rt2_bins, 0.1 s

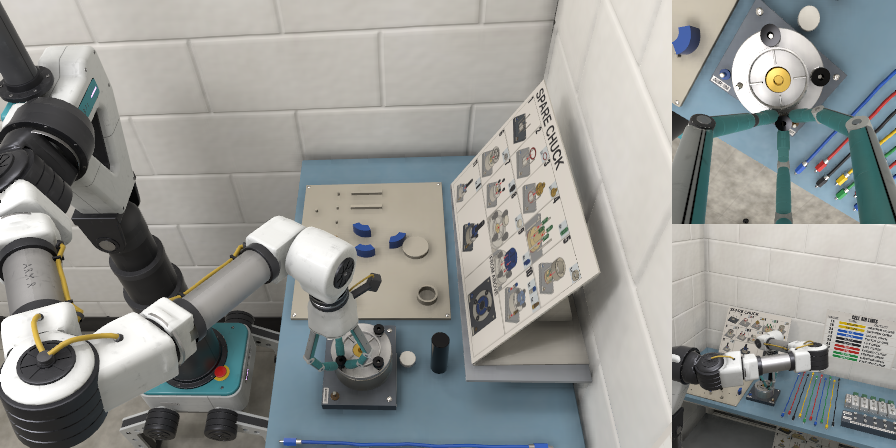R 482 -304 86, 0 0 -100, 12 -99 0, 14, tips 0 -14 199, 12 6 199, -12 6 199. Base. Camera 591 -821 1073, -10 64 -76, 99 5 -9

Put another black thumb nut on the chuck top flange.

0 128 129 128 128 128 107 255 128 128 128 128 128 128 128 128 128 128 128 128
